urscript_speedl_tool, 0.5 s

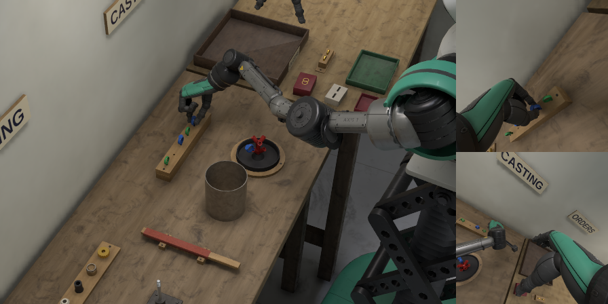R 144 1060 1547, 0 100 0, -86 0 51, 96, tips 15 -12 123, 21 106 124, 4 106 125, -13 107 122, -28 104 102. L -69 1368 1494, -13 94 -30, 92 0 -39, 0, tips 15 -36 125, 16 -55 126, 6 -43 74, -10 -40 66, -21 -39 60. Camera 2227, 1 71 71, 100 -2 0

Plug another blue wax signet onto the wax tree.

speedl(in_tool([0.000, 0.000, 0.000, 0.00, 0.00, 0.00]), a=5) # right
rq_move(0) # right
set_thumb([0.000, 0.000, 0.000]) # right
set_index([0.000, 0.000, 0.000]) # right
set_middle([0.000, 0.000, 0.000]) # right
set_ring([0.000, 0.000, 0.000]) # right
set_little([0.000, 0.000, 0.000]) # right
speedl(in_tool([-0.017, 0.012, -0.051, 0.04, -0.03, 0.04]), a=5) # left
rq_move(255) # left
set_thumb([0.002, -0.008, -0.003]) # left
set_index([0.002, 0.011, -0.005]) # left
set_middle([0.000, 0.000, -0.006]) # left
set_ring([0.000, 0.000, -0.006]) # left
set_little([0.002, 0.000, -0.006]) # left
